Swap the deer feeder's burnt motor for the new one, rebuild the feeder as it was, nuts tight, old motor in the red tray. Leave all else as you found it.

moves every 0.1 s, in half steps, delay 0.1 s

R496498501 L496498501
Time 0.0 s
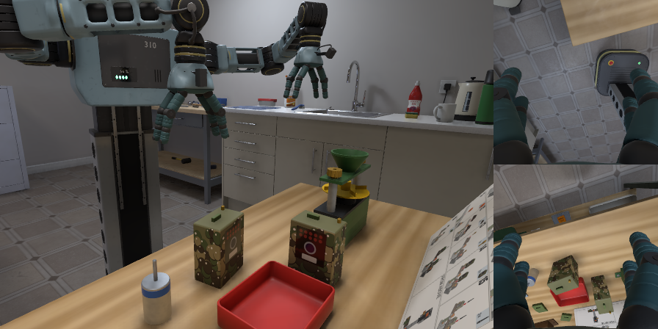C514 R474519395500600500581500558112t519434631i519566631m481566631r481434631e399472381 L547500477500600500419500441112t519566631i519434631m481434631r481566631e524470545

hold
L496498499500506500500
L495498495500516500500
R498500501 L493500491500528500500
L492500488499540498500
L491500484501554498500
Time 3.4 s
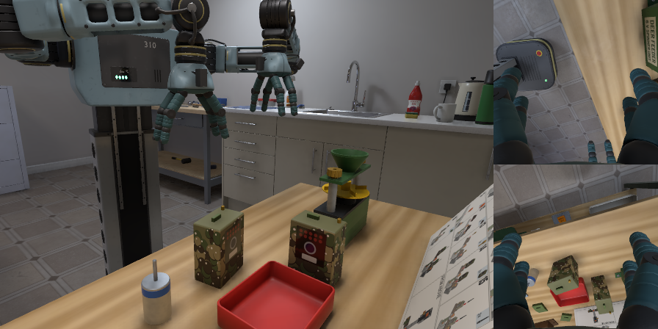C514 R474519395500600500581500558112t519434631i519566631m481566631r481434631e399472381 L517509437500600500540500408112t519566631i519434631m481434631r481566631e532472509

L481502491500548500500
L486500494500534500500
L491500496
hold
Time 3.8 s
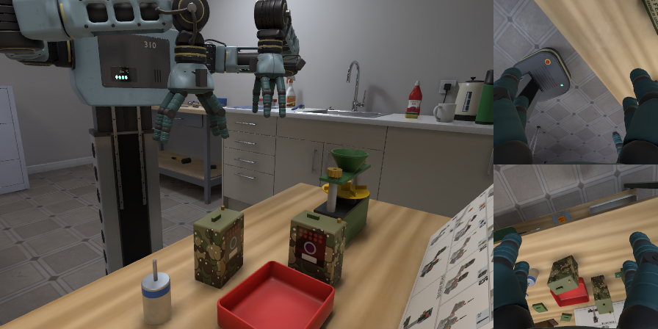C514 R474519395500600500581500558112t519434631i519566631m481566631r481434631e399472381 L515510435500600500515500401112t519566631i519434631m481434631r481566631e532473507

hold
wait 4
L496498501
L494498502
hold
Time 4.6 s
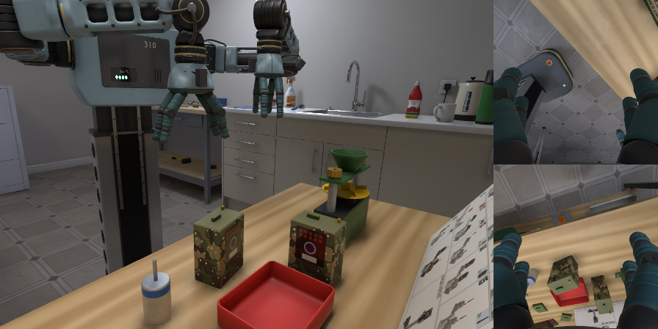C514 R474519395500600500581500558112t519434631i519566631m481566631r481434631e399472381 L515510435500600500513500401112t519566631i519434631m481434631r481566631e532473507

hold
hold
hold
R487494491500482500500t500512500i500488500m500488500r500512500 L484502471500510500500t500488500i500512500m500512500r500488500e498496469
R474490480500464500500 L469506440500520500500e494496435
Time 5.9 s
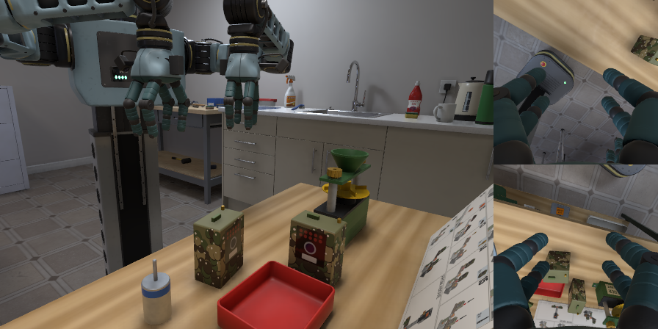C514 R460514382501600500533500594055t519466631i519537631m481537631r481463631e385471376 L498514402500600501481501402054t519533631i519463631m481463631r481537631e521472473

Rt500511500i500488500m500488500r500512500 Lt500493500i500512500m500512500r500488500
Rt500506500i500489500m500489500r500511500 Lt500495500i500510500m500510500r500490500
Rt500503500i500494500m500494500r500506500 Lt500496500i500506500m500506500r500494500
Rt500503499i500496499m500496499r500504499 L498500501498500501500t500496499i500505499m500505499r500495499
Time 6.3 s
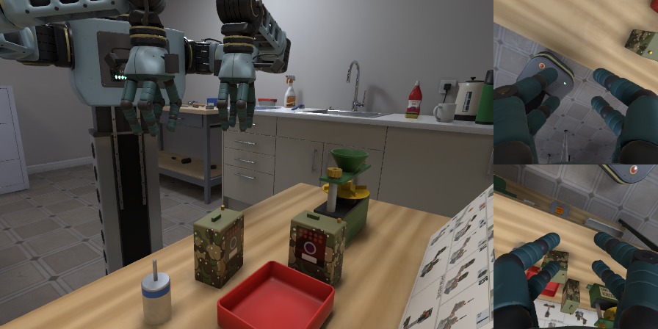C514 R459514381500600500529500596033t519476631i519525632m481525632r481475632e384471376 L497514400500600500479500402034t519525631i519475631m481475631r481525631e520472471

Rt500501500 Lt500489497i500514496m500514496r500486496
Lt500499500i500501500m500501500r500499500
Ri500499500m500499500r500501500 Lt500502501
R499498504 L501498502
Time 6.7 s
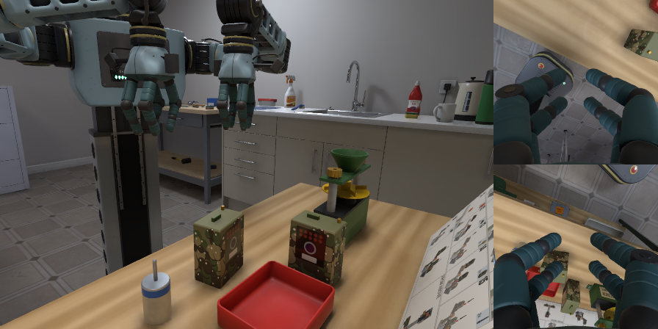C514 R459514381500600500529500596030t519477631i519523631m481523631r481477631e384471376 L497514400500600500479500402025t519521631i519480630m481480630r481520631e520473472

hold
hold
hold
hold
L499500502 B505502504
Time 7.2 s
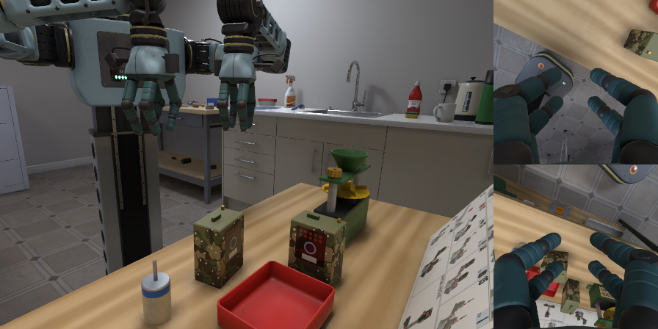C514 R459514382500600500529500596030t519477631i519523631m481523631r481477631e384471376 L497514400500600500479500402029t519523631i519477631m481477631r481523631e520473472

B514506511
L502502501 B524510519
B533514526
B541517532
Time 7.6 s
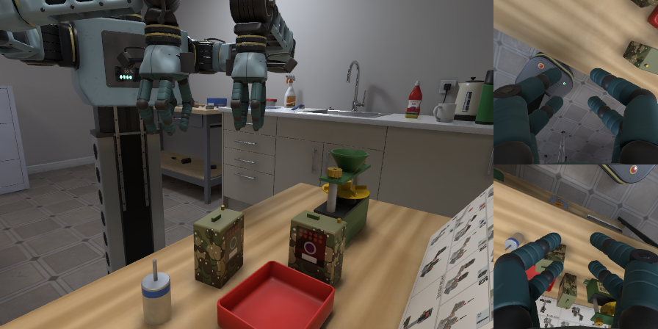C514 R472514379501600500525500597030t519477631i519523631m481523631r481477631e398471370 L509514399500600500484500401029t519523631i519477631m481477631r481523631e528473472

B547519536
B550521539
B551522541
B550522540
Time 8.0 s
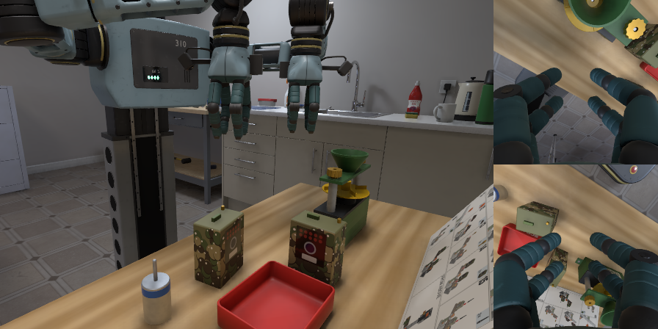C514 R503514376500600500514500599030t519477631i519523631m481523631r481477631e429471359 L538514400500600500494500400029t519523631i519477631m481477631r481523631e549473475

B547520537
B542518533
B535515528
B527511521
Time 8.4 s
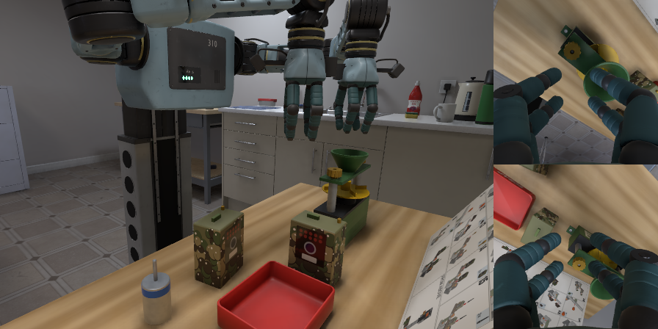C514 R531514377500600500504500600030t519477631i519523631m481523631r481477631e458471352 L563514404500600500504500400029t519523631i519477631m481477631r481523631e566473480

B517507513
hold
hold
hold
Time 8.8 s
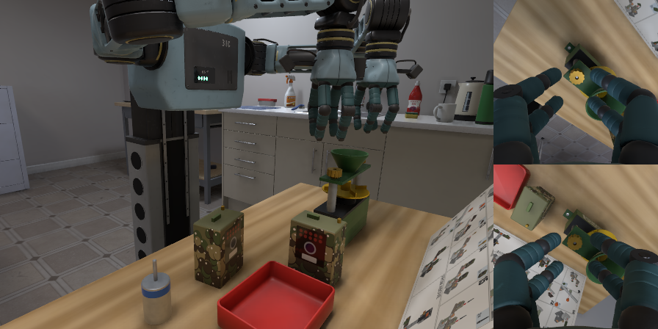C514 R537514378500600500502500600030t519477631i519523631m481523631r481477631e466471351 L569514405500600500506500400029t519523631i519477631m481477631r481523631e570473481

hold
hold
hold
hold
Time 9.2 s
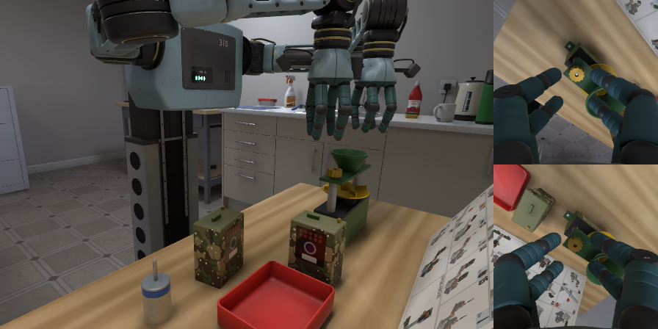C514 R537514377500600500502500600030t519477631i519523631m481523631r481477631e466471351 L568514405500600500506500400029t519523631i519477631m481477631r481523631e570473480

hold
hold
hold
hold
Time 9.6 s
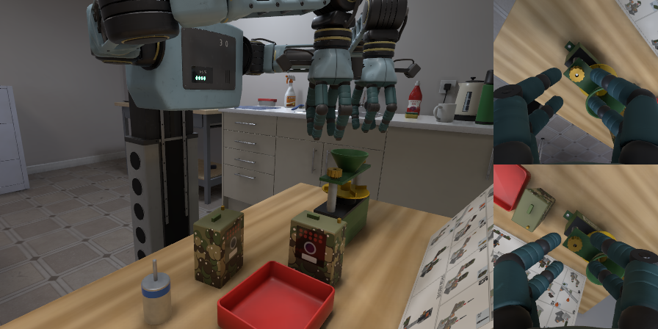C514 R537514377500600500502500600030t519477631i519523631m481523631r481477631e466471351 L568514405500600500506500400029t519523631i519477631m481477631r481523631e570473481

E497501
E480504
E450509
E415515
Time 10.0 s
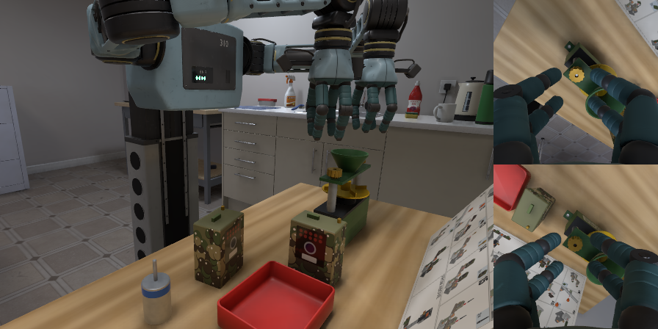C514 R537514377500600500502500600030t519477631i519523631m481523631r481477631e466471351 L568514405500600500506500400029t519523631i519477631m481477631r481523631e570473481

E385520
E368523
E367524
E384521
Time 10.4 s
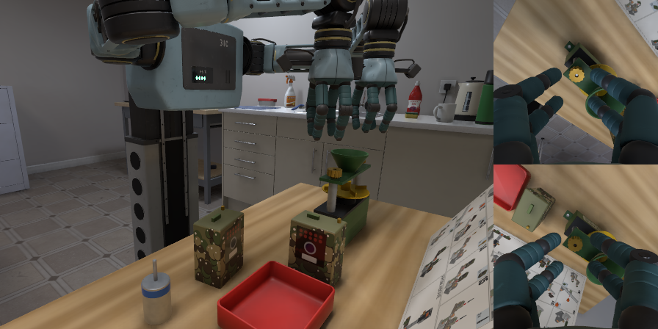C514 R537514377500600500502500600030t519477631i519523631m481523631r481477631e466471351 L568514405500600500506500400029t519523631i519477631m481477631r481523631e570473481

E416515
hold
hold
hold
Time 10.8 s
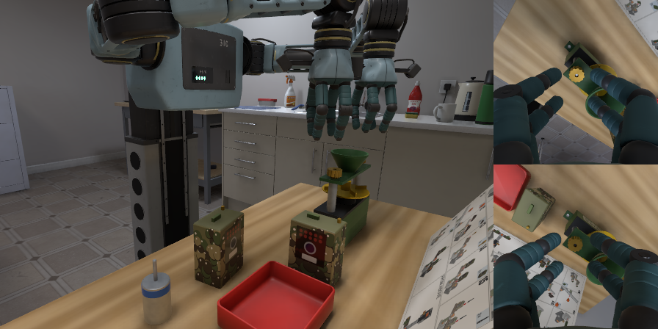C514 R537514377500600500502500600030t519477631i519523631m481523631r481477631e466471351 L568514405500600500506500400029t519523631i519477631m481477631r481523631e570473481

hold
hold
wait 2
R503532500 L503532500
R508564499 L507564498
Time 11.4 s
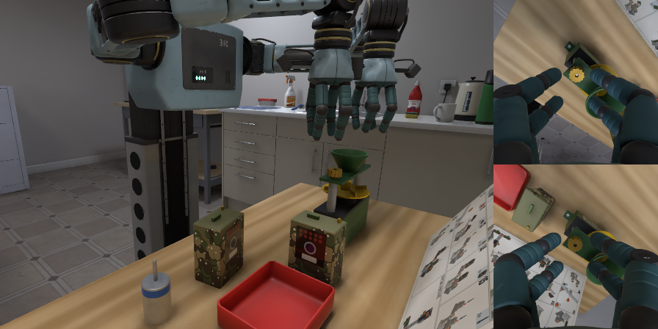C514 R537515377500600500502500600030t519477631i519523631m481523631r481477631e466471351 L568515405500600500506500400029t519523631i519477631m481477631r481523631e570473481

R508584499 L507582498500502500500
R506580500 L506580500
R500568500 L502568501
R496556502 L497556503
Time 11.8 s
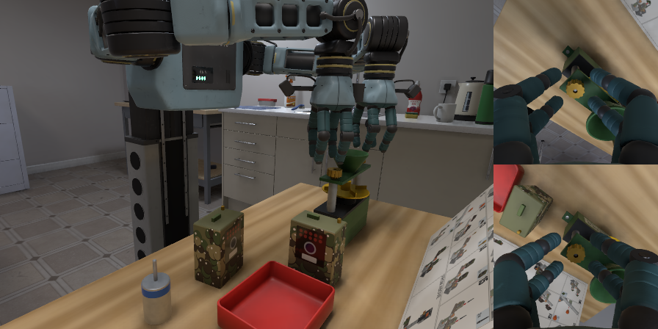C514 R538527377500600500502500600030t519477631i519523631m481523631r481477631e466477351 L570527405500600500506500400029t519523631i519477631m481477631r481523631e570479481

R496536502 L497536503
hold
R499506502
R499502502
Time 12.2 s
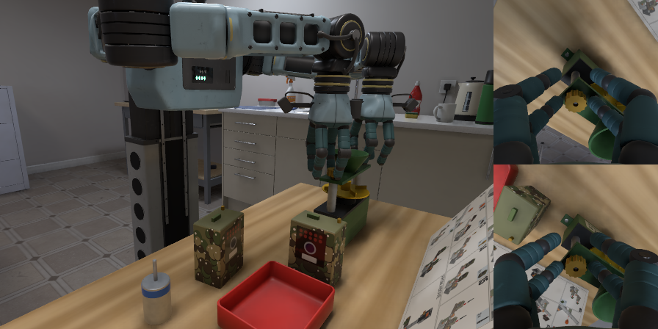C514 R538532377500600500502500600030t519477631i519523631m481523631r481477631e466479351 L569532405500600500505500400029t519523631i519477631m481477631r481523631e570481481

hold
hold
R499498502500498500500t500506500i500495500m500495500r500505500 L497500500500496500500t500495500i500505500m500505500r500495500
R500498500500490500500 L497500503500490500500
R501498496500468500500t500506500m500495500r500505500 L496500507500468500500t500495500i500505500m500505500r500494500
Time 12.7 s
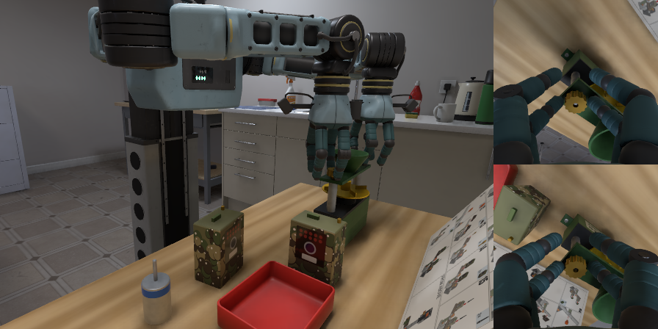C514 R538532377500600500501500600023t519481631i519520631m481520631r481480631e466479351 L569532405500600500507500400023t519519631i519480631m481479631r481520631e570481481

R501500490500440500500t500501500i500499500m500499500r500501500 L495498512500442500500t500499499i500502499m500503499r500497499
R503500487500412500500t500503498i500495498m500494498r500506498e503492500 L492498515500416500500t500496498i500507497m500509497r500491497e502502510
R505500486500392500500t500507497i500489496m500487495r500513495e504490501 L493498518500398500500t500492497i500514495m500516494r500484494e504502511
R508498485498378499500t500511495i500482493m500480492r500520492 L490498518500386500500t500489496i500517493m500519492r500480492e504502511
